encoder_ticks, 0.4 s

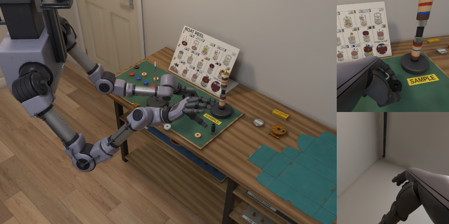R joints 26 14 111 138 30 -136, 684 -318 495, 92 -36 -18, 16 -9 98, 96, tips 15 -12 123, 26 105 124, 5 106 125, -16 106 122, -40 102 103. L joints 29 -6 56 -26 -47 78, 685 242 64, 36 -33 -87, -58 -81 6, 16, tips 15 -24 124, 22 -67 125, 5 -44 65, -12 -41 58, -27 -39 53. Torso joints 491. Base. Camera 544 -1308 1369, 0 75 -66, 100 -1 -1
2342,2211,3305,3618,2391,504,96,15,-12,123,26,105,124,5,106,125,-16,106,122,-40,102,103,2380,1984,2680,1750,1519,2930,16,15,-24,124,22,-67,125,5,-44,65,-12,-41,58,-27,-39,53,491,0,0,2048

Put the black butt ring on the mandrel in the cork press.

2341,2211,3306,3617,2392,503,96,15,-12,123,26,105,124,5,106,125,-16,106,122,-40,102,103,2397,2047,2927,1996,1192,2656,1,16,-35,122,21,-56,123,5,-45,63,-12,-42,56,-27,-40,51,491,0,0,2048
